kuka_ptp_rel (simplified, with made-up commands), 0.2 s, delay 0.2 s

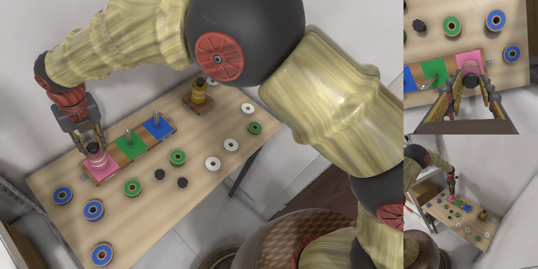R joints -39 33 27 71 0 49 -154, 559 426 130, -1 -1 -100, -22 98 0, 33. Torso joints 255. Base. Camera 113 351 793, 48 -30 -82, -37 -92 12

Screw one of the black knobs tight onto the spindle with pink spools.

PTP_REL {A1 0.01, A2 0.03, A3 -0.02, A4 -0.03, A5 0.05, A6 0.05, A7 0.96}
GRIP(22.7)
